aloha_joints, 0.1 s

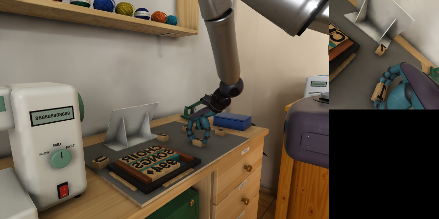R joints -18 57 -41 122 -46 -45 52, 483 -90 796, 0 0 -100, 100 0 0, 39, tips 15 19 124, 24 73 125, 6 73 125, -10 41 65, -21 39 59. Torso joints 685. Base. Camera 63 521 1062, 69 -70 -20, -72 -70 -1
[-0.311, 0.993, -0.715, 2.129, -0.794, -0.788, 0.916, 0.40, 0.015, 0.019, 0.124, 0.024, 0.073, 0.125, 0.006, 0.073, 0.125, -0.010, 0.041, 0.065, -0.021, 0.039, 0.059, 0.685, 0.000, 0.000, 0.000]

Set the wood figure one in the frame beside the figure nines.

[-0.320, 0.948, -0.725, 2.146, -0.827, -0.766, 0.931, 0.24, 0.016, 0.030, 0.122, 0.023, 0.067, 0.124, 0.006, 0.068, 0.124, -0.010, 0.041, 0.063, -0.020, 0.040, 0.056, 0.685, 0.000, 0.000, 0.000]
